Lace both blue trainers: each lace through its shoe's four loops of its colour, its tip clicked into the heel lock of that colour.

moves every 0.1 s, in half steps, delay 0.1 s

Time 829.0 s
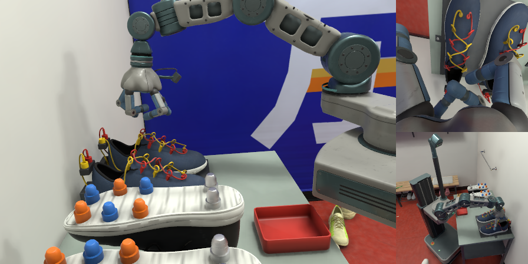C520 R454566453487599492449486415087t500374636i521500624m500480604r479500624e534493451

hold
R502506502500496502500
R501516504499490506500
R503526506497484508500
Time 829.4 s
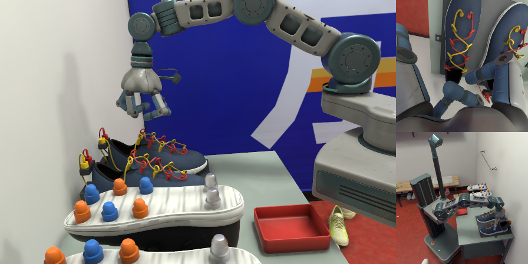C520 R455567454486599491450486414084t500374636i521500624m500476598r479500624e534493451

R501532504497480510500
R501534506497480510500
R501530504497482508500
R500522502497488506500
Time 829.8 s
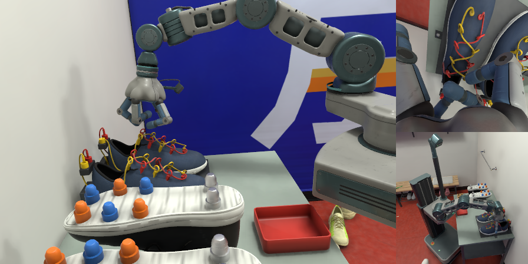C520 R455574455482597487464481409083t500374636i521500624m500476598r479500624e536495454

R498518500
R498516500
R498514500
R498510498
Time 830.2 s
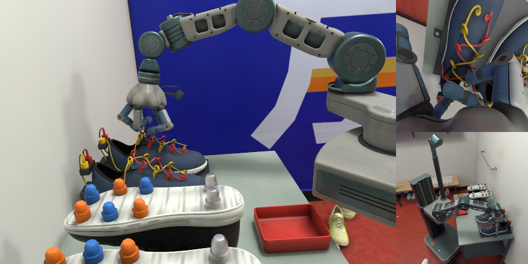C520 R454578455480597485468480408083t500374636i521500624m500476598r479500624e536497455

R498506498
hold
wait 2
Ri495500502r505500502
hold
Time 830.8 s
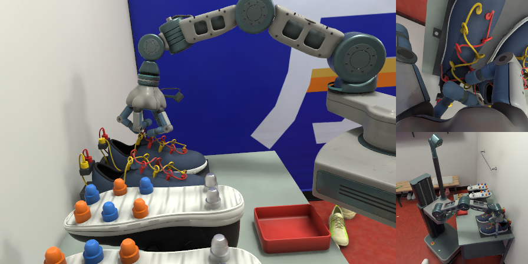C520 R454579454480597485468480408083t500374636i521500624m500476598r479500624e536498455

Ri495500502r505500502
Ri495500502r505500502
Ri495500502r505500502
Ri495500501r505500501
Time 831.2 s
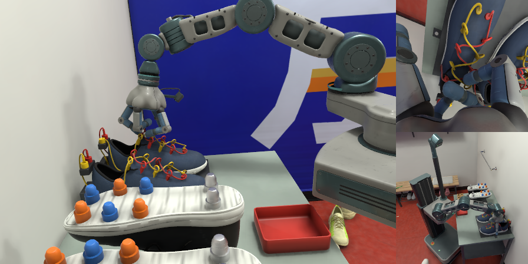C520 R454579454480597485468480408083t500374636i516500627m500476598r485500627e536498455

Ri494500500r506500501
Ri494500499r506500499
Ri494500498r506500498
Ri493500497r507500496
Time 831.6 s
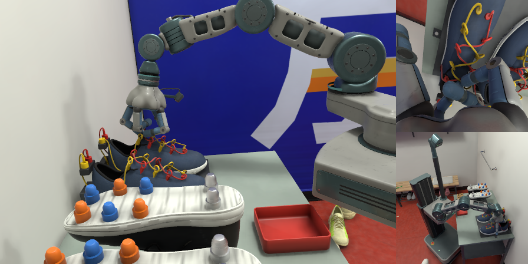C520 R454579454480597485468480408083t500374636i509500628m500476598r491500628e536498455

Ri493500496r507500496
Ri493500495r507500495
Ri493500495
R500498500r507500494
R502494502
R502490502i492500494
